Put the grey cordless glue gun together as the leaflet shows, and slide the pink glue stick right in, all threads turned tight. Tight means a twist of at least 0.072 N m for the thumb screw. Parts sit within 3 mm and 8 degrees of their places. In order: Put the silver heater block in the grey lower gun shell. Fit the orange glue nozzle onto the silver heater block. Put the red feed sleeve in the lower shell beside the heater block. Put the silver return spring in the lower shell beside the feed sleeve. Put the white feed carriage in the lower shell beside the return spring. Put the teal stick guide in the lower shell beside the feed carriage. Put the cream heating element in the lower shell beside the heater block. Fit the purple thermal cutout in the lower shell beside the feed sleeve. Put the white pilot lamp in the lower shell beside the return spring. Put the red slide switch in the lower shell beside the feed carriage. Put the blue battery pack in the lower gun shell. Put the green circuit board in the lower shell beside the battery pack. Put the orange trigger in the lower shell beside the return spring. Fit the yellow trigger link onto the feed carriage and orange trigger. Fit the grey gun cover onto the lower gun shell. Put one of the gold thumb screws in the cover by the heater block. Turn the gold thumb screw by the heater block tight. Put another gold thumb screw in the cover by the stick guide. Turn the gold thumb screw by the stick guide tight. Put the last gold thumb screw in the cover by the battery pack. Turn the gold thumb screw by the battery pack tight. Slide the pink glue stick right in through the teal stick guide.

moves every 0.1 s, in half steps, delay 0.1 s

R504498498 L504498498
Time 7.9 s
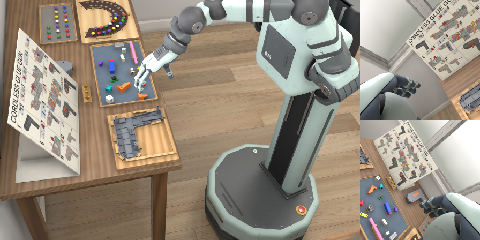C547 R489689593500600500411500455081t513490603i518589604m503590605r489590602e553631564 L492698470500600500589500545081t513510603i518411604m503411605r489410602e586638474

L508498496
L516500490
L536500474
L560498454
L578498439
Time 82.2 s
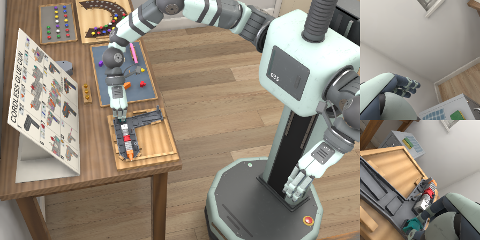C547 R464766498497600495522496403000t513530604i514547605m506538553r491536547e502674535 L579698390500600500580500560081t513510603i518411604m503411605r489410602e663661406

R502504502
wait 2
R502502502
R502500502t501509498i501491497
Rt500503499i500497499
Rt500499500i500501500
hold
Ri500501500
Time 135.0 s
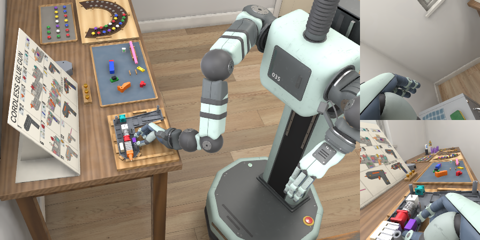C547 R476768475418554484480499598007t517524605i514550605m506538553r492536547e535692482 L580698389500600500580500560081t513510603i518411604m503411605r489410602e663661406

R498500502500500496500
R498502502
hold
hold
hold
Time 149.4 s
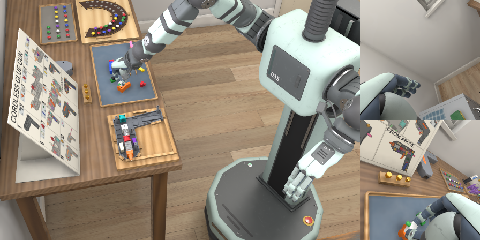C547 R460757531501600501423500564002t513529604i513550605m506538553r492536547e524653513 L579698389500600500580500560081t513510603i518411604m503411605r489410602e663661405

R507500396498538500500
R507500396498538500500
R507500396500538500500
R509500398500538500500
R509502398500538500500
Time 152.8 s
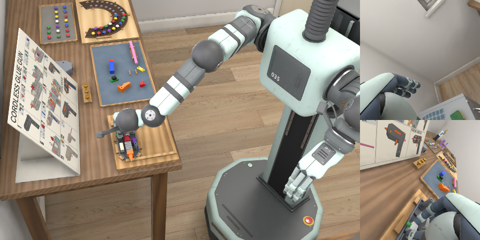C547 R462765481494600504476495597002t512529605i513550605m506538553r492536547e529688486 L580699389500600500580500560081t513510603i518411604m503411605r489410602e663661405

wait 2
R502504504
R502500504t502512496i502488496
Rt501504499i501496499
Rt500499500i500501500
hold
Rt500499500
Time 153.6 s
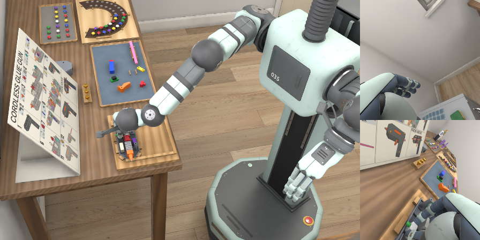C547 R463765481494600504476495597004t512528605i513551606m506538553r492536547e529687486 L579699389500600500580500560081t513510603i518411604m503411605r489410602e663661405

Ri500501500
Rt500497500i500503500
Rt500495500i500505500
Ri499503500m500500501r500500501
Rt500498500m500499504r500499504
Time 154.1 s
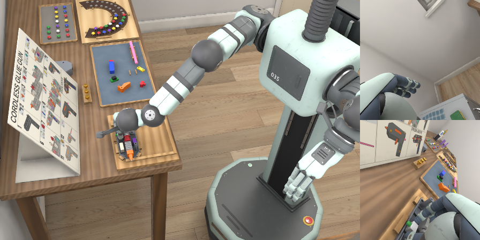C547 R463766481494600504475495597009t512524605i513554605m506538553r492536547e529687486 L579699389500600500580500560081t513510603i518411604m503411605r489410602e663661405

Rm500500505r500498505
R500490502m500498505r500498506
R500478502m500498504r500499505
R500462506500496500500m500499503
R502452510500490500500i500501500
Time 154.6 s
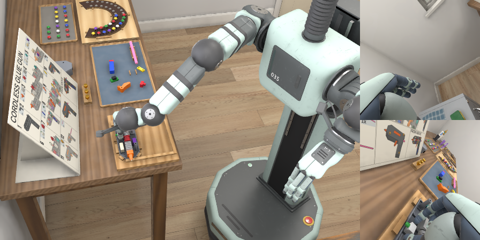C547 R463764481494600504475495597011t512522605i512556606m506536559r492534554e529686486 L579699389500600500580500560081t513510603i518411604m503411605r489410602e663661405

R504460518500474500500t500496500i500504500m500500502
R506480526502456498500m500501502
R506492534502442496500e514434522
R508496538502434496500e500434536
R508498540502432498500e486436550
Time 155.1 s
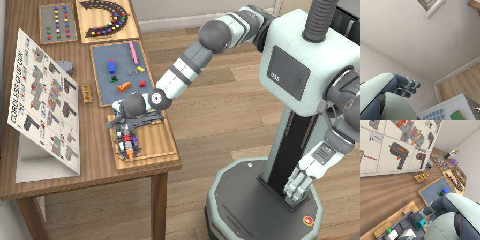C547 R463756486495600504449494586016t512519605i512560606m506536562r492534555e533671489 L580699389500600500580500560081t513510603i518411604m503411605r489410602e663661405

R508498538502432498500e484442552
R508498538502432498500t501500500e492450548
R508498538502432498500e496456544
R508498538502432498500
R506496538502432498500
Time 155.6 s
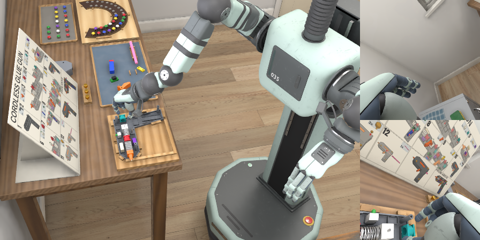C547 R466757495496600503408495540017t513518605i512560606m506536562r492534555e531656502 L579699389500600500580500560081t513510603i518411604m503411605r489410602e663661405

R506498538502432498500
R506498540502432498500
R506498540502432498500
R506498540502432498500
R506498540502430498500
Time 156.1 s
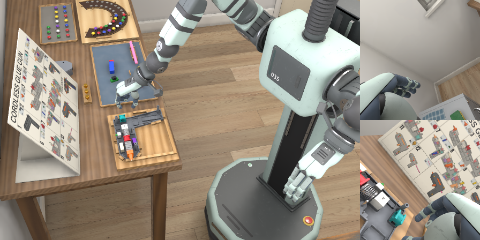C547 R468756504497600503402497480017t513518605i512560606m506536562r492534555e526648519 L579699389500600500580500560081t513510603i518411604m503411605r489410602e663661405

R506498540502432498500
R508498540502430498500
R508498538502430498500
R508498538502430498500
R508500538502430498500
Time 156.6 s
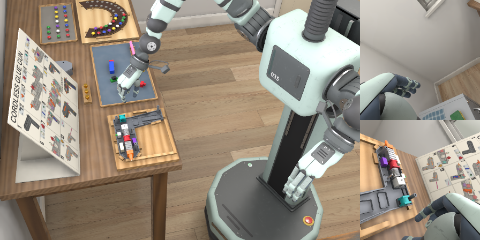C547 R470756514498600502432500427017t513518605i512560606m506536562r492534555e518648543 L579698390500600500580500560081t513510603i518411604m503411605r489410602e663661405

R508500540500430498500
R510500538500432498500
R510500538502432500500
R510500538502432500500
R510498536500432498500
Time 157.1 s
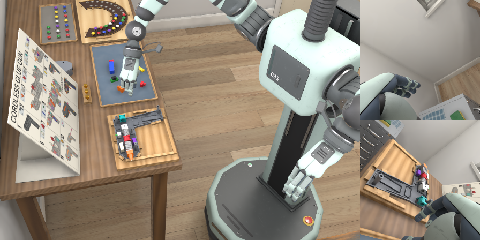C547 R471756524498600501487501401017t513518605i512560606m506536562r492534555e513654554 L579698390500600500580500560081t513510603i518411604m503411605r489410602e663661405

R510498538500432498500
R510500538502432498500
R510500538502432498500
R510500536502432498500
R510500536500432498500
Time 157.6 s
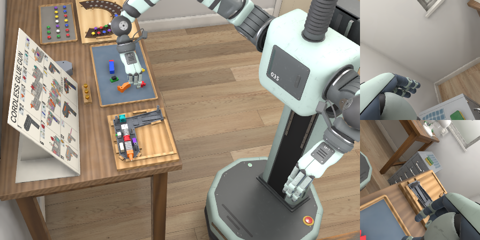C547 R473756533498600501547501412017t513518605i512560606m506536562r492534555e507662555 L579698390500600500580500560081t513510603i518411604m503411605r489410602e663661405

R510500536500434498500
R510500536500434498500
R510502534500436498500
R510504530500440500500
R508504522500458500500
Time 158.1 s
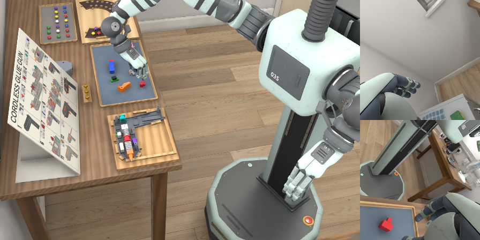C547 R475757543500600500589500454017t513518605i512560606m506536562r492534555e503670552 L579698390500600500580500560081t513510603i518411604m503411605r489410602e663661405

R506502512502476500500
R504500506500490500500
hold
R502498502500500500500
hold
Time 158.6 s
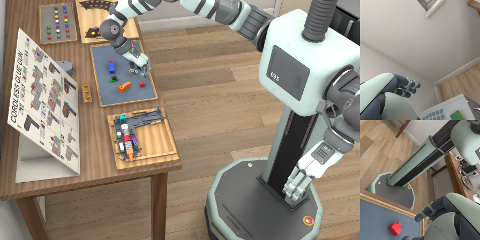C547 R476757546500600499597500475017t513518605i512560606m506536562r492534555e502671548 L579698390500600500580500560081t513510603i518411604m503411605r489410602e663661405

R502500500
R508504502
R512510504
R516526504
R516540502
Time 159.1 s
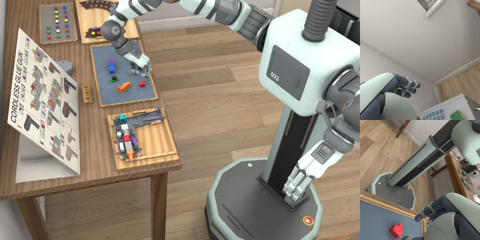C547 R477759546500600500597500474017t513518605i512560606m506536562r492534555e502671547 L579698390500600500580500560081t513510603i518411604m503411605r489410602e663661405

R510546502
R504544502
R502532502
R502518502
R502506500
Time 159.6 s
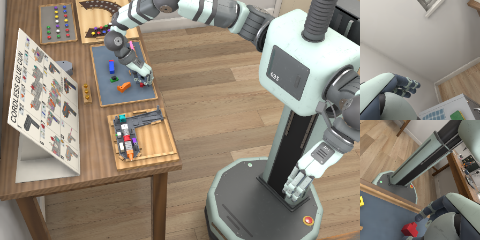C547 R479769546500600500597500474017t513518605i512560606m506536562r492534555e500678544 L579698390500600500580500560081t513510603i518411604m503411605r489410602e663661405

hold
hold
Rt500503500i500497500
Rt500506500i500494500
Rt500506500i500494500
Rt500506500i501494500
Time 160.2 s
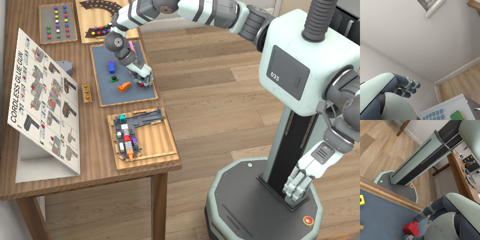C547 R479770546500600500597500474013t513521605i512557606m506536562r492534555e500679543 L579698390500600500580500560081t513510603i518411604m503411605r489410602e663661405

Rt500505500i501494500
Rt500502499i501496499
Rt500508497i501492497m500500499r500500499
Rt501513495i502487495m500500497r500500497
Rt501515495i502486495
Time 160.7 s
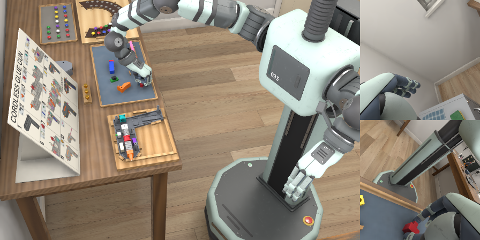C547 R479770546500600500597500474008t513524605i513553606m506537562r492534555e500679543 L579698390500600500580500560081t513510603i518411604m503411605r489410602e663661405

Rm500500497
Rm500500497r500500498
Rt502514496r500500498
Rm500500497r500500498
hold
Rm500500497r500500498
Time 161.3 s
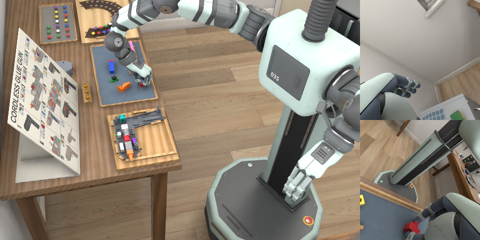C547 R479770546500600500597500474006t513525604i513552605m506537557r492534550e500679543 L579698390500600500580500560081t513510603i518411604m503411605r489410602e663661405

R504498500
hold
Rm500501499r500501499
R502500500
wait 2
R502490500m500500499r500501499
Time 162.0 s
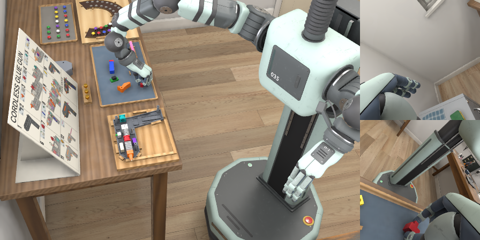C547 R479770546500600500597500474007t513525604i513552605m506538553r492535548e500679543 L579698390500600500580500560081t513510603i518411604m503411605r489410602e663661405

R502478500
R502456500
R504438500
R502436496500506500500
R498446490500516500500
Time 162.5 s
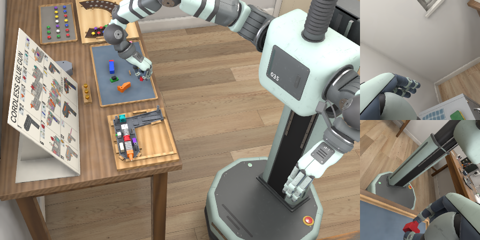C547 R479760546500600500597500474007t513525604i513552605m506538552r492536547e502673544 L579698390500600500580500560081t513510603i518411604m503411605r489410602e663661405

R492466476500536500500
R486486464500552500500
R484496454500564500500
R484498452500566500500
R484498452500568500500
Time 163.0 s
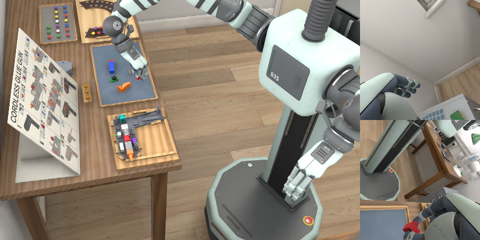C547 R476755537500600500578500438007t513525604i513552605m506538552r492536547e505666552 L579698390500600500580500560081t513510603i518411604m503411605r489410602e663661405

R484498452500566500500
R484498452500568500500e516476508
R484498452500568502500
R484498452498566502500
R484498452498566502500
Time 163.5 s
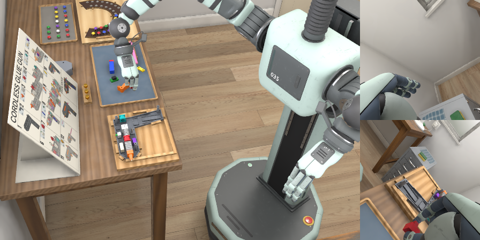C547 R471755525500600501528501404007t513525604i513552605m506538552r492536547e508661554 L579698390500600500580500560081t513510603i518411604m503411605r489410602e663661405

R484498452500568500500
R484498452500566500500
R484498452500566502500
R484498450500566502500
R484498450500568500500
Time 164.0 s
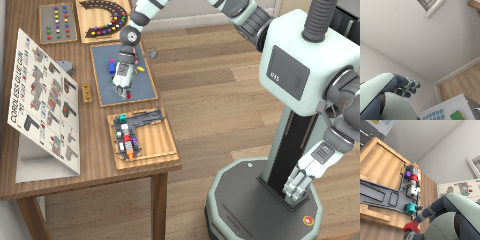C547 R466755512500600501468501405007t513525604i513552605m506538552r492536547e512654549 L579698390500600500580500560081t513510603i518411604m503411605r489410602e663661405

R484498452500568500500
R484498450500568500500
R484500450500568502500
R484500452500568502500
R486498452500566500500
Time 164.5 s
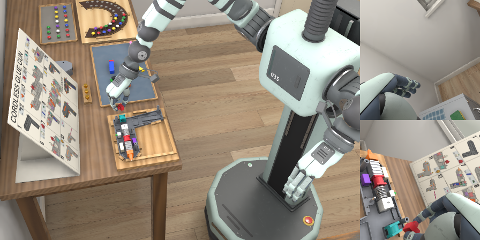C547 R462755499501600501420501441007t513525604i513552605m506538552r492536547e517650534 L579698390500600500580500560081t513510603i518411604m503411605r489410602e663661405

R488498460498556500500
R490502470498544500500
R494514484500526500500
R498524494
R500526502500502500500
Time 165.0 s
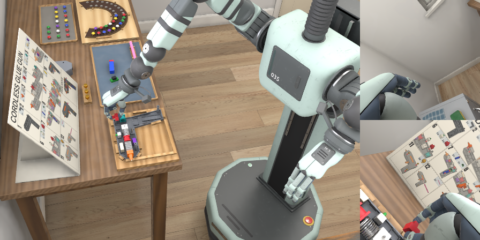C547 R459756491501600501403501475007t513525604i513552605m506538552r492536547e521652518 L580699389500600500580500560081t513510603i518411604m503411605r489410602e663661405

R500522504
R500512504
R502504502
hold
hold
R502498502500500502500
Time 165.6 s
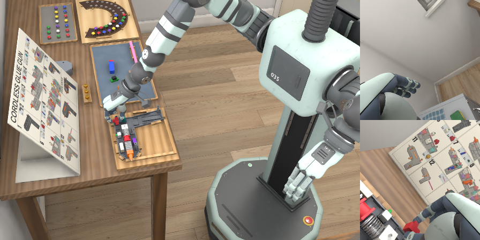C547 R459760491501600501403501476007t513525604i513552605m506538552r492536547e519655517 L579698389500600500580500560081t513510603i518411604m503411605r489410602e663661406

R502500502
R502508502500500504500
R504518504
R504524504500500502500
R502526502
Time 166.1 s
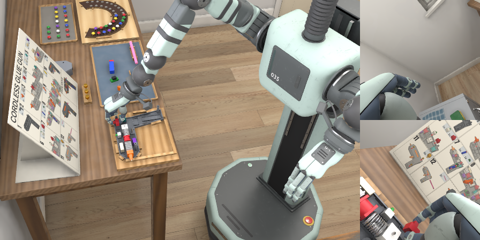C547 R459763491499600501403499476007t513525604i513552605m506538552r492536547e519656516 L579698389500600500580500560081t513510603i518411604m503411605r489410602e663661405

R500522502
R500518502
R502512502
R502508502
hold
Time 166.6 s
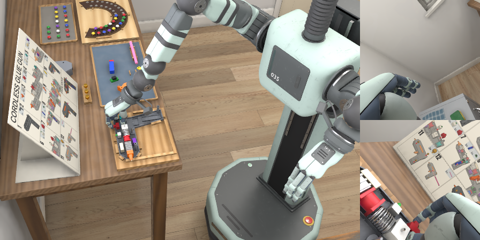C547 R459767491498600501403498476007t513526604i513552605m506538552r492536547e517660514 L580698389500600500580500560081t513510603i518411604m503411605r489410602e663661405

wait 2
R502502502
R502500502t502510497i502490497
Rt501503499i501496499
R502500502t500499500i499500500
Ri499500500
Rt500499500i500501500
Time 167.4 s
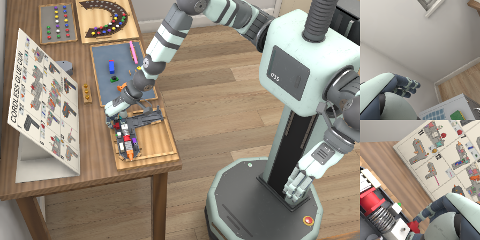C547 R459767491498600501403499476009t513524604i513554606m506538552r492536547e517660514 L579698389500600500580500560081t513510603i518411604m503411605r489410602e663661405

Rt500499500
Rt500497500i500503500
Rt500496500i500503499
Rt500496500
Rt500496500i500501500
R500498502
R500490502
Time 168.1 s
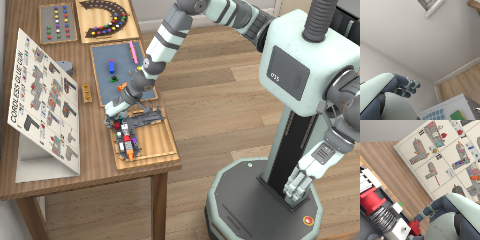C547 R459767491498600501403499476015t513520604i513558605m506538552r492536547e517660514 L579698389500600500580500560081t513510603i518411604m503411605r489410602e663661406

R500476502
R500458506t500501500m500499504r500499504
R500446514i500501500m500499505r500498505
R496454538500502500500m500500505r500498505
R492472568500504500500m499500505r500499505
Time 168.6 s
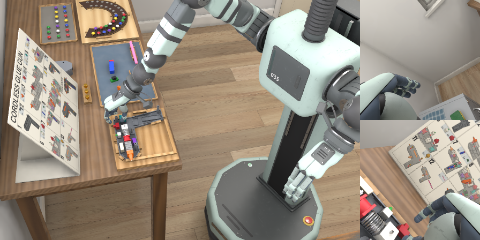C547 R459760492498600501403499476015t513519604i513558605m506537555r492534550e520655517 L579699389500600500580500560081t513510603i518411604m503411605r489410602e663661406

R487488594500504500500i500501500m499500505
R483496608500504498500m500499503
R483500616500504498500m500500502
R485500616498506500500
R487498614500506500500
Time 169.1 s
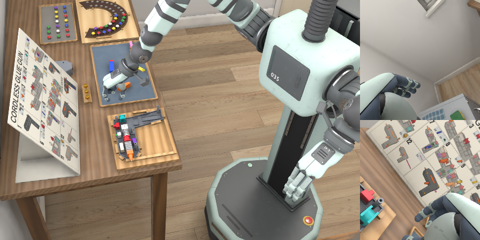C547 R456756515499600501402500479016t513520604i513559605m505536561r492533555e518650532 L579698389500600500580500560081t513510603i518411604m503411605r489410602e663661405

R487498614500506498500
R485498614
R485498614500504500500
R485498612500506500500
R487498612500506500500
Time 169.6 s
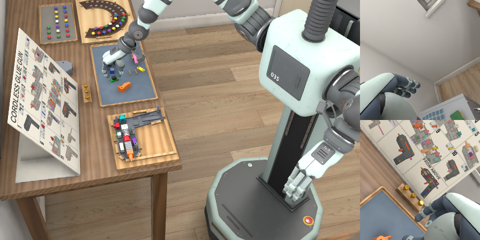C547 R453756544500600500401500483016t513520604i513560605m505536562r492533555e516650552 L579698390500600500580500560081t513510603i518411604m503411605r489410602e663661405

R487498610500504498500
R489498600500504500500
R492500570500504500500
R496500540
R500498516
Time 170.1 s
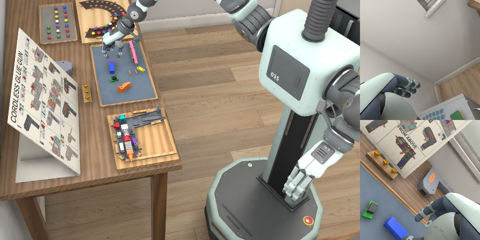C547 R449757570501600500401501488016t513520604i513560605m505536562r492533555e516654566 L579698390500600500580500560081t513510603i518411604m503411605r489410602e663661405

hold
hold
hold
R498504498500498500500
R494510494
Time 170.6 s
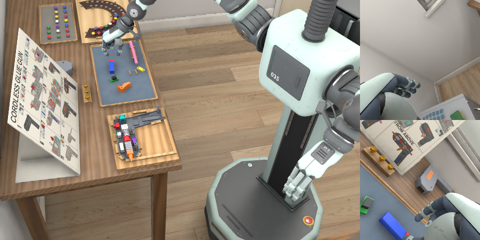C547 R449757572501600500401501488016t513520604i513560605m505536562r492533555e516654567 L579698390500600500580500560081t513510603i518411604m503411605r489410602e663661405

R494526490500496500500
R494538490500496500500
R496546494
R500544498
R504534500
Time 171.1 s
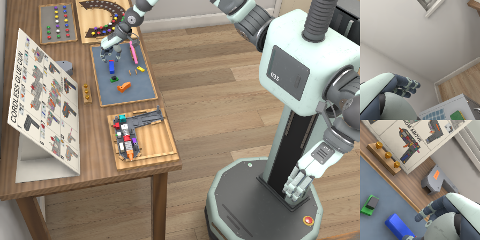C547 R447764570502600500401502485016t513520604i513560605m505536562r492533555e512660567 L579698390500600500580500560081t513510603i518411604m503411605r489410602e663661405

R502516500
R502504500
R502500500
hold
Rt500503500i500496500
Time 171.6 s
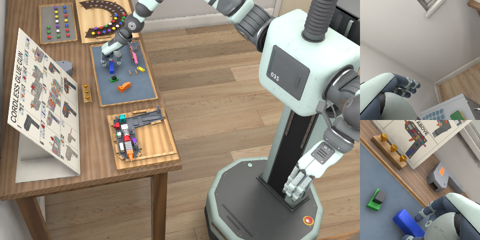C547 R448769570502600500401502485016t513520604i513560605m505536562r492533555e510663568 L579698390500600500580500560081t513510603i518411604m503411605r489410602e663661405

Rt500506500i500493500
Rt499509500i500492500
Rt499504501
Rt500498500i501496500
Rt501504499i501493498
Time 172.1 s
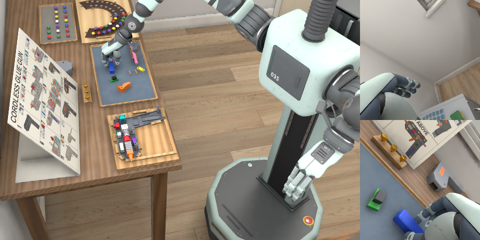C547 R447769570502600500401502485007t512525605i513553606m505536562r492533555e510663568 L579698390500600500580500560081t513510603i518411604m503411605r489410602e663661405

Rt502512496i502487495m500500498r500500498
Rt502517494i502485494m500500497
Rt502517494r500500497
Rt502518494i503485494m500500497
Rr500500498
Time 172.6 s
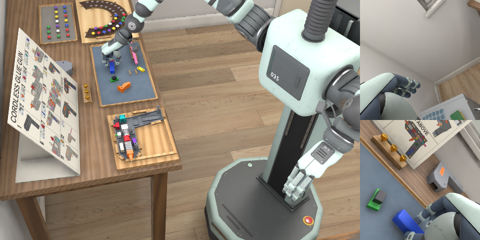C547 R447769570502600500401502485005t513526604i513551605m505537559r492533552e510663568 L579698390500600500580500560081t513510603i518411604m503411605r489410602e663661405

Rt502517494m500500497r500500498
hold
R502492500m500500497r500500498
R502484500
R502464500
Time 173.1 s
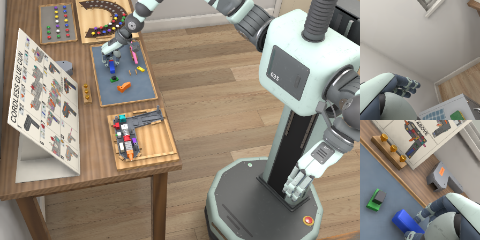C547 R447769570502600500401502485005t513526604i514551605m505537555r492533550e510663568 L579698390500600500580500560081t513510603i518411604m503411605r489410602e663661405

R502442500t502516495m500501498r500501498
R506432496500496500500
R512434486500490500500
R522452464500474500500
R540476438500456500500r500501499
